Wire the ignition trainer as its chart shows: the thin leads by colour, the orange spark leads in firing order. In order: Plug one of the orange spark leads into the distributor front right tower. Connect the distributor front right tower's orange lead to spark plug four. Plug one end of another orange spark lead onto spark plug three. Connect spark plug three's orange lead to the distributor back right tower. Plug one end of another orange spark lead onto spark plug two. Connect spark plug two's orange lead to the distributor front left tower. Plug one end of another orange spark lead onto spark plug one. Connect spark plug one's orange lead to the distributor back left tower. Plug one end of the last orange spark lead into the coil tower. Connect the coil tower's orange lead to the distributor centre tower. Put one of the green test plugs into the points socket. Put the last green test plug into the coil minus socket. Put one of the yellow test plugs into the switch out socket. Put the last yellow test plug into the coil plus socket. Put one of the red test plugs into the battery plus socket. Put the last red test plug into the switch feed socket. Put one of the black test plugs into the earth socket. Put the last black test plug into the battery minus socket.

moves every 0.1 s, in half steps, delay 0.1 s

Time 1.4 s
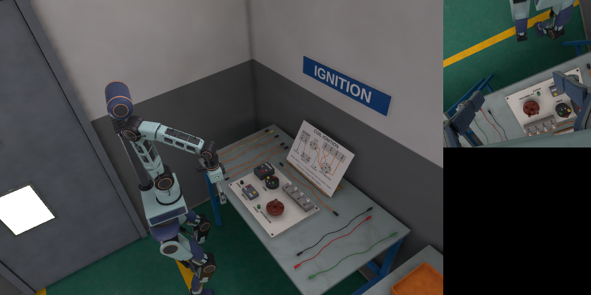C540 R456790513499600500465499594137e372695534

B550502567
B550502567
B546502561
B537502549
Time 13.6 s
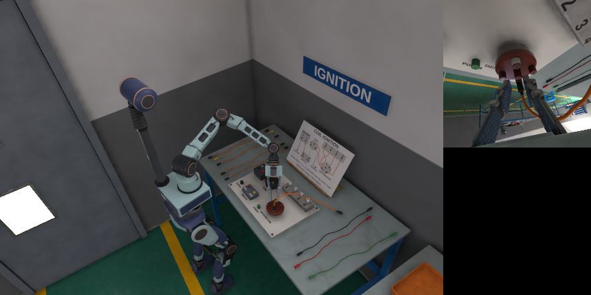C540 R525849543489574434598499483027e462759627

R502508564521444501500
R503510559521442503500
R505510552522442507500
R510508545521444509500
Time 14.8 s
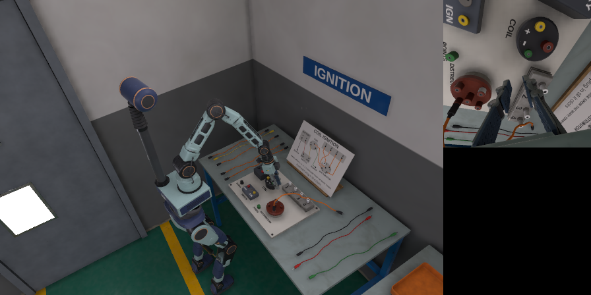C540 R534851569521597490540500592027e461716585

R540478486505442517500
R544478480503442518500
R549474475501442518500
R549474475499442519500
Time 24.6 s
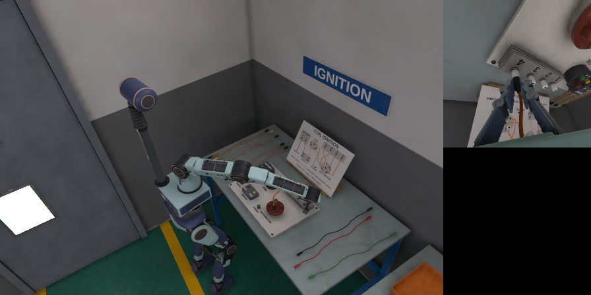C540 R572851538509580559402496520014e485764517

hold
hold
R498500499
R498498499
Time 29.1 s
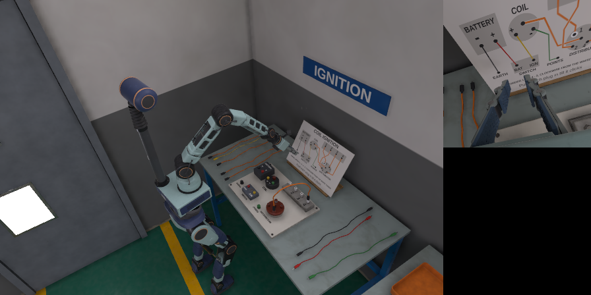C540 R564837624557578527544500410033e468719574

R486538603509496485500e468540641
R488540611508498483500e465556642
R491546616508500481500
R493552616508504483500
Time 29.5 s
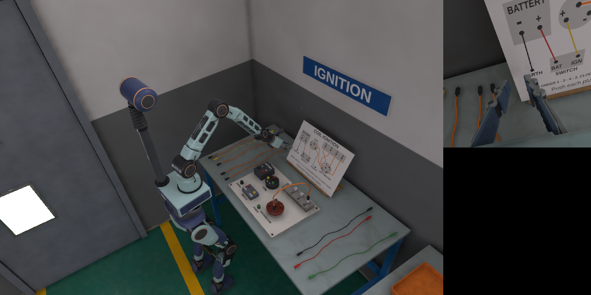C540 R561846647564569534547501412033e462728604

R495556615508506483500
R497558600507506486500
R498558579505506488500
R501552545504504491500
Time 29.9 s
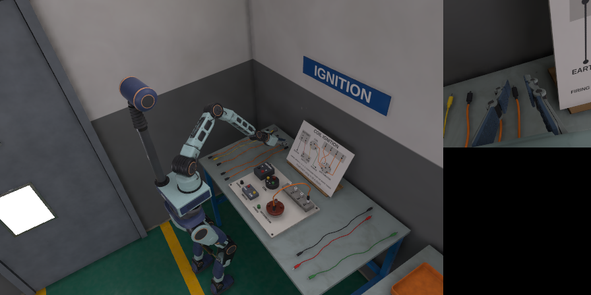C540 R560857670572560535544500410033e452748629

R498546525
R500528508501502498500
R501512502
hold
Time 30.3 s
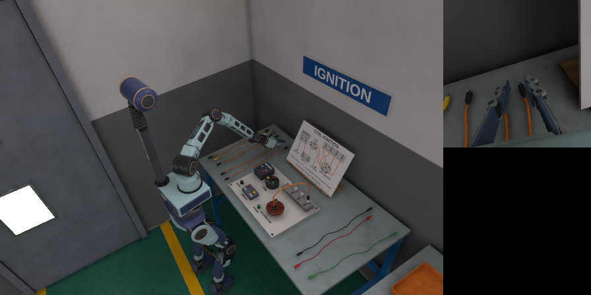C540 R560865675574557535543500410033e448761637

hold
hold
R503510497498496501500
R507520494498494501500
R507530494500492500500e531512486
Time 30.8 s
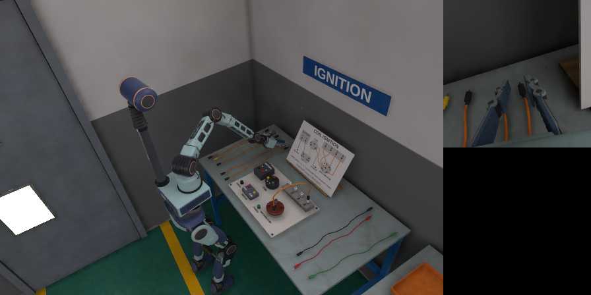C540 R560866675574557536544500410033e449762637

R503536497500492500500e530520488
R504532499
R500526500501498502467
R500512500
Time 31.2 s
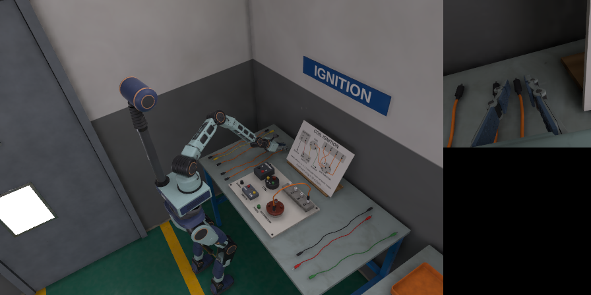C540 R561873674572557539548499412033e454766635

R500506500500500500500
R499504502
hold
hold
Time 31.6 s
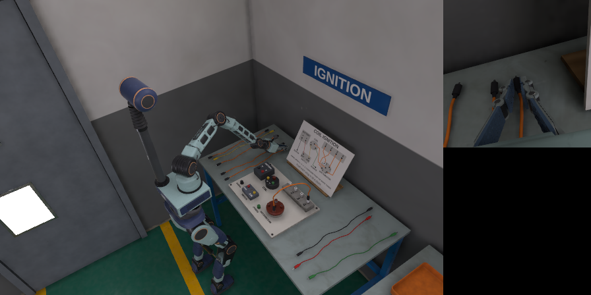C540 R561874673572557539548499412015e454767635

hold
hold
R494484493498506507500
R487464483495512512500
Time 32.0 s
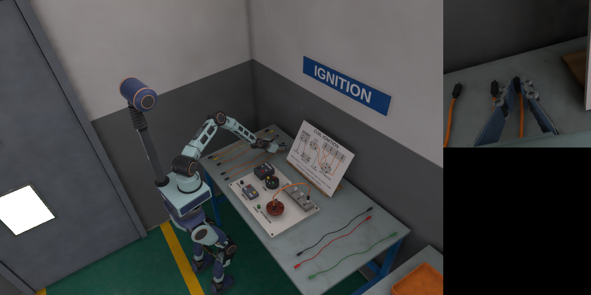C540 R561874673572557539548499412014e454767635

R484450469490522519500
R479454460489530528500
R475454451490536534500
R473454443491540536500
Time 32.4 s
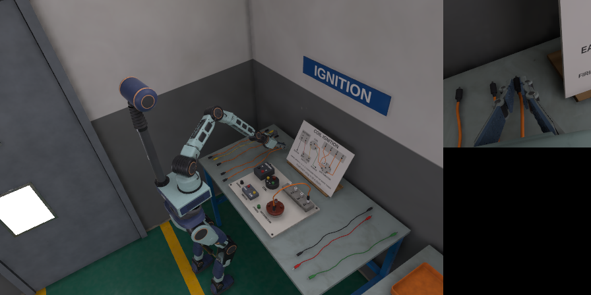C540 R558865668569568525534500406014e451754632

R473458437492544539500
R473462437494546541500
R475466434500548541500
R476468432502548541500e532480463
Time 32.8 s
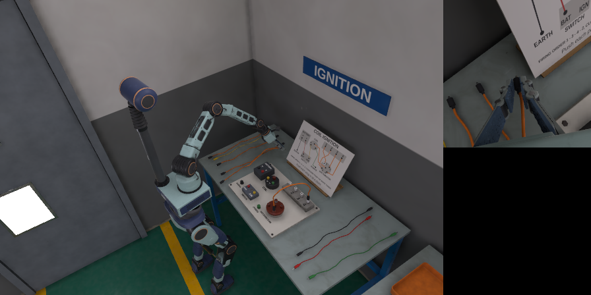C540 R552856655551586502503500400014e453741625

R481472426506550538500
R481476426509554535500
R484480424512556532500
R489482424514558529500
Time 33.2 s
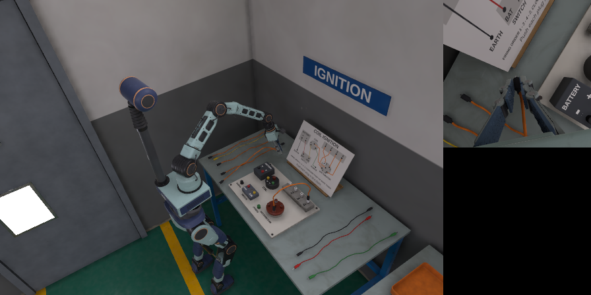C540 R547850640525597491466500406014e460737617

R493484427515560525500
R497480433516558523500
R499466440520556520500e524486450
R500452446523556519500e519478445
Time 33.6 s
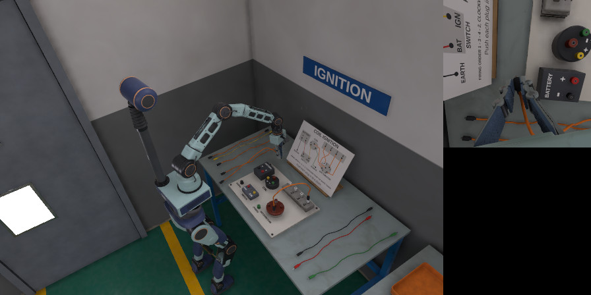C540 R545846625503600497429500429014e468735606

R499436455530554519500e514468436
R498422461534550520500e509462430
R498422461537548515500e500458428
R501432456536550511500
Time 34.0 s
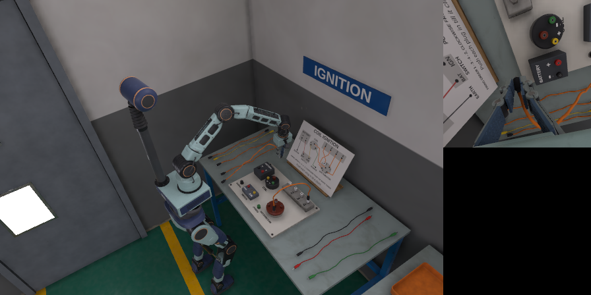C540 R545835616493599515409500459014e470728593

R505446447533554508500
R509466440528556503500
R513486432521560501500
R516498426516562500500
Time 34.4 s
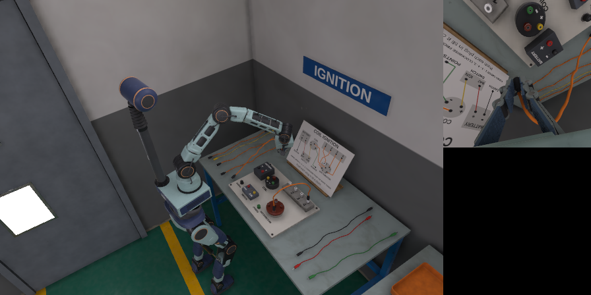C540 R546821604500590544400499503014e467719579

R517512423512560497500
R521520420507562496500e481482484
R521528420505562497500
R522534420503562497500
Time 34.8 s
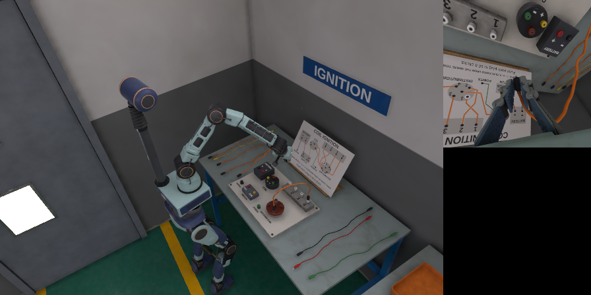C540 R550823587524585547412498547014e463714572

R524538419501562498500
R526542417499564498500
R526548419499562498500
R525552423499560498500
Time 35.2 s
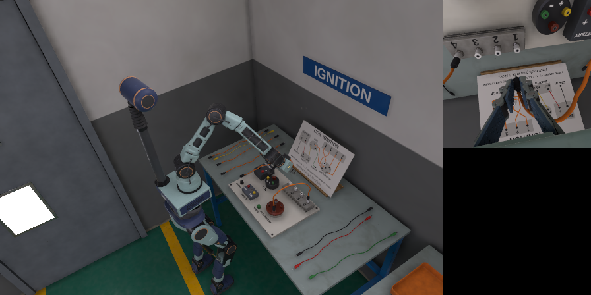C540 R556831569545583532443498582014e463714570

R522552432499552498500e527524507
R518548444498542501500
R513542463498528501500
R510534481499516498500
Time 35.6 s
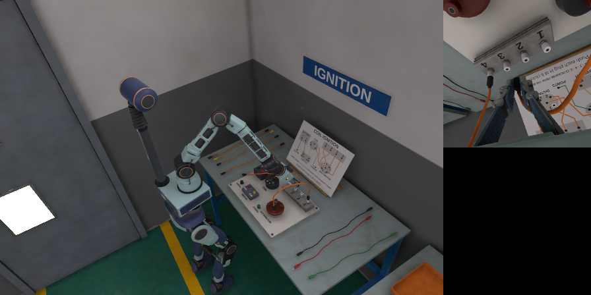C540 R560841556554583515476499597014e468719571

R504520491499508498500
hold
hold
hold
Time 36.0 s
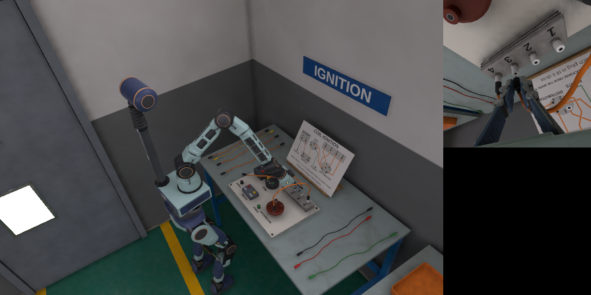C540 R561847552555583508487500599014e471721571

hold
R502502499502500499500
R504506499504500499500
R504510501
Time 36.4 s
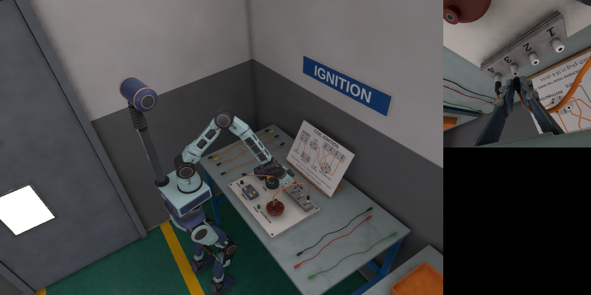C540 R561847552555583508487499599014e471721571

R502510501
R502510501
R500510500
R500512500
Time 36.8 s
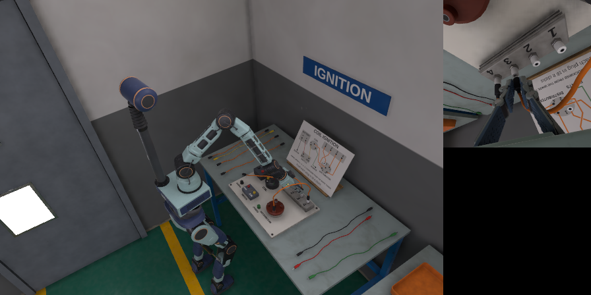C540 R562849552556583509487498599014e473723571

R501514502
R501516502
R501520502501500502500
R501522502
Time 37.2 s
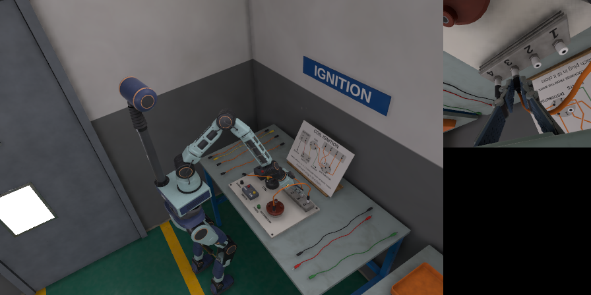C540 R562850551556582509487498599014e474724571

R501526502
R502528501
R501526502
R501532502
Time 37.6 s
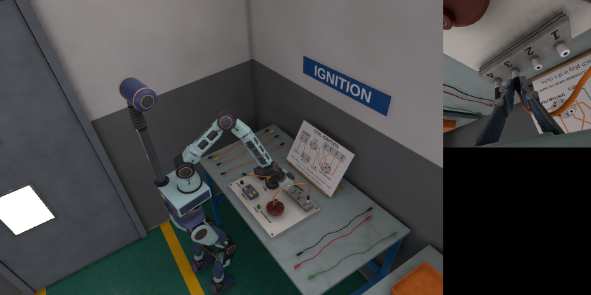C540 R562851551557582509487498599014e475725571

R504504499500500500500
R502504501501500504500
hold
hold
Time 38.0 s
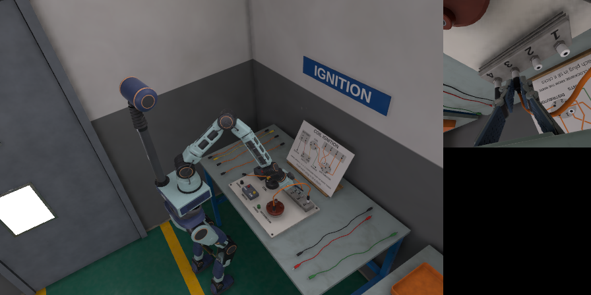C540 R562851551556582509487498599014e474725571

hold
hold
R502504501501500502500
R501502502
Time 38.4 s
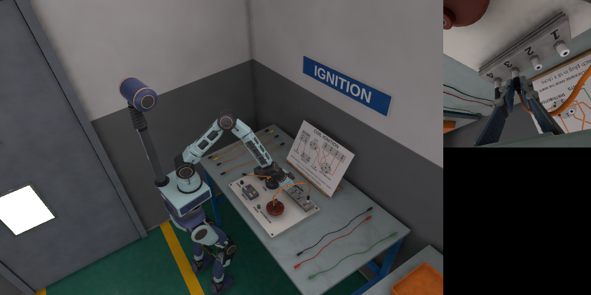C540 R562851551556582509487498599014e474725571

hold
hold
R501500502
R501498502
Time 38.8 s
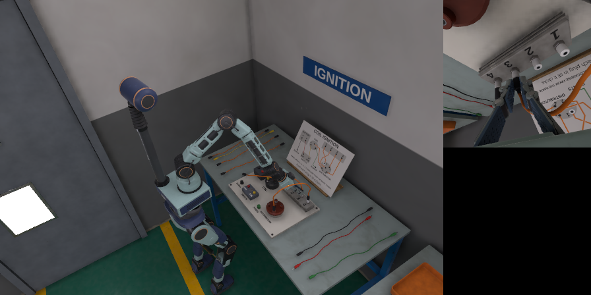C540 R562851551556582509487498599014e474725571

hold
hold
R501498502500500500512
hold
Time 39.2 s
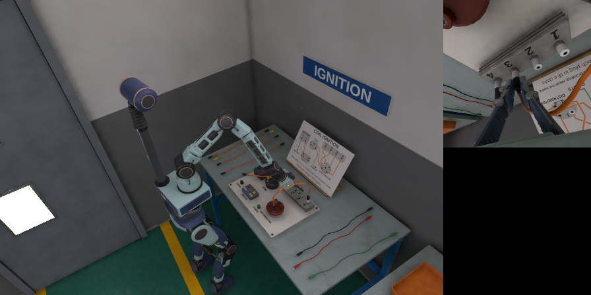C540 R562851551556583509487498599014e474724571

hold
hold
hold
hold
R483482498501500502500
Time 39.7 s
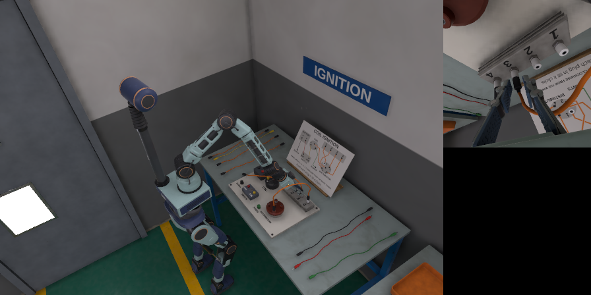C540 R562851552556583509487498599026e474724571

R464464495
R440450493499502504500
R424450495498504509500
R409460499498508515500
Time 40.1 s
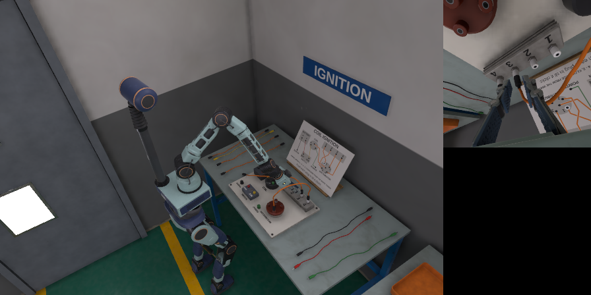C540 R555844551554583509487498599026e467717570

R399474500499510519500
R399490502499510521500
R405504506500510523500
R403516509499514527500
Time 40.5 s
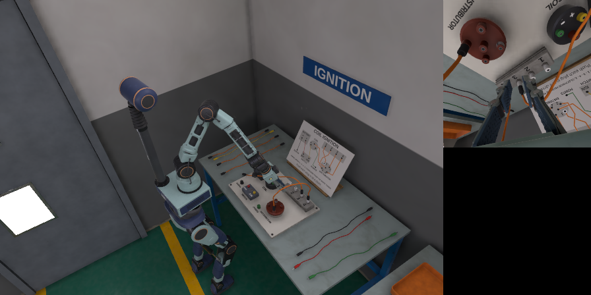C540 R537837551547588505493498600026e452707571

R402524513500516531500
R398532520501520535500e489510567
R395540525501524537500e499520575
R400544538502526539500
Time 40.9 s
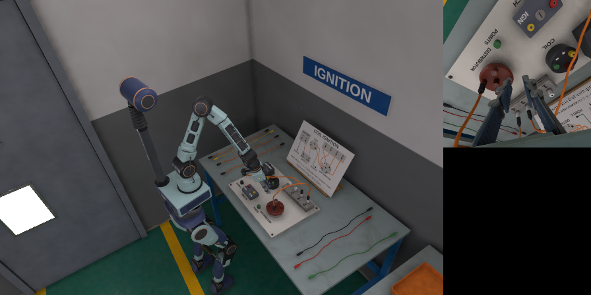C540 R516840553529596502504497600026e446706580

R410544550505530542504
R430538566509536543500
R453532581511540541506
R474524591513542536500
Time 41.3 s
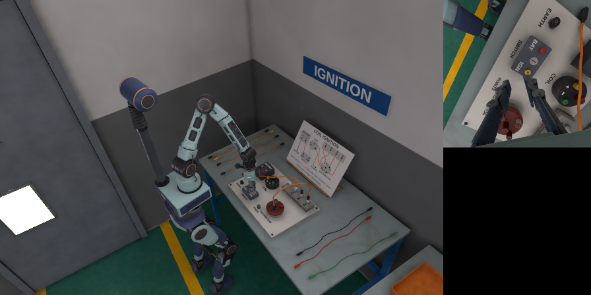C540 R495850565498600502529498596030e449713595

R487520602517544533505
R494518605518544528500e532542529
R493518609519546526500e527538524
R482518612520548522500e514522515
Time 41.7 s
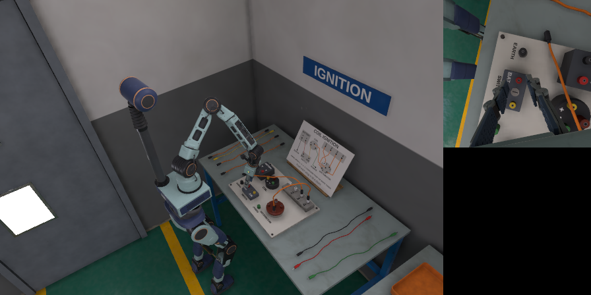C540 R491854585477596517558500581039e456722604

R473516610519546516500e503510510
R481512602518540512500e499506511
R496512588515530509500
R503522557510518506500
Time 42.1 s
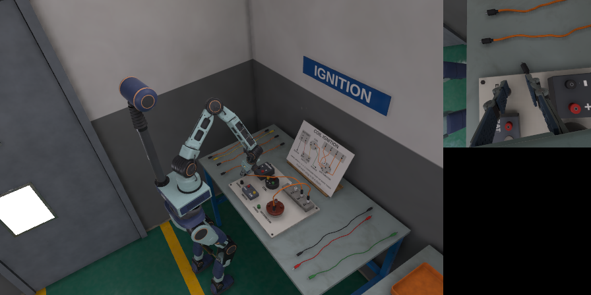C540 R486858608473589536581501558039e457726608

R504530530507510502500
R503522512
R501508504502502499500
hold
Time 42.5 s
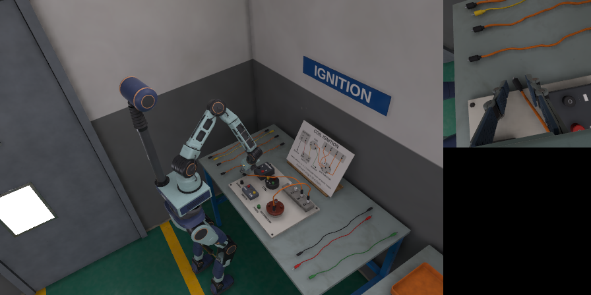C540 R487862617474587543586501550039e460730609

hold
R500504500505500503500
R498510499510500506500
R498518499515498509500
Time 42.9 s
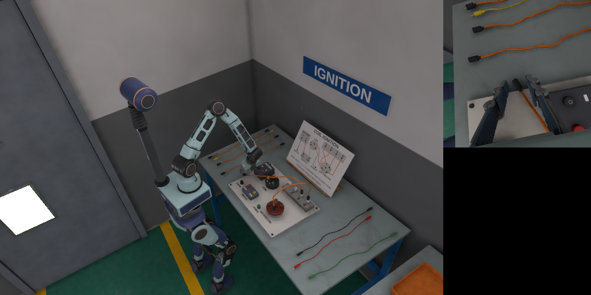C540 R487863617474586544587500550039e461730609

R498524499519498510500
R499530498517500508500
R499532498512500505500
R498528501
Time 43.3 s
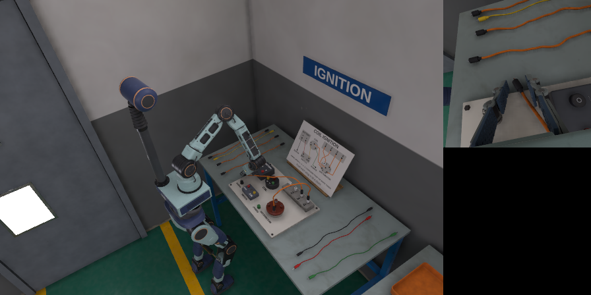C540 R486867617469579553586500551039e471738605

R500524500502500501461
R502516499500500500500
hold
hold
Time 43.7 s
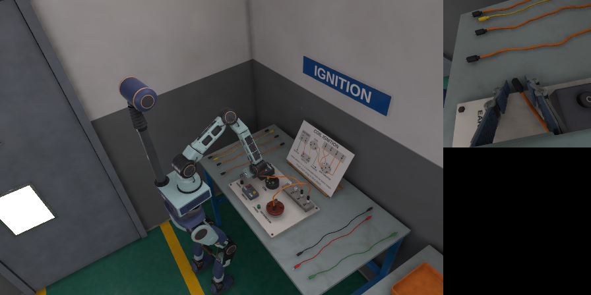C540 R485872617466575556586501551034e474743604

hold
hold
hold
hold
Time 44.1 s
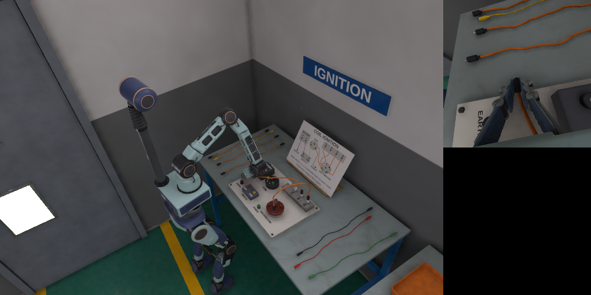C540 R485872617466575556586501551014e474743604

hold
hold
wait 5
R511482493497500497500
R513458488495502495500e473462501
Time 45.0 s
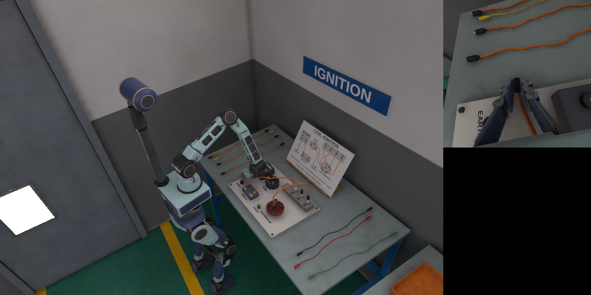C540 R485872617466575556586501551014e474743605

R522440472487504491500e455442503
R530436457478504485500
R545440436466504482500
R554446422462504481500
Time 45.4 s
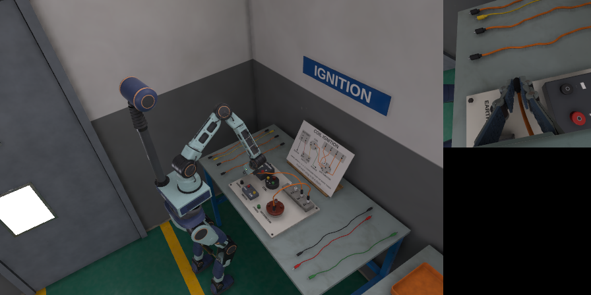C540 R490861611473583549587499549014e466732605

R560452414461504479500e447464512
R561458410459502478500e454478520
R562466405457500478500e463490526
R564472403457500478500e473502530
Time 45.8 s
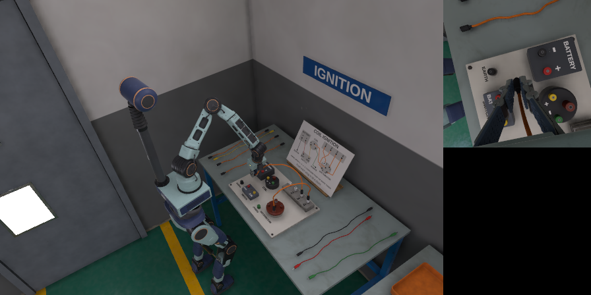C540 R501852596486595528588499547014e454723606

R561478399457500478500e479514532
R560480396457500478500e487522537
R556482397457500478500
R555486395457500478500
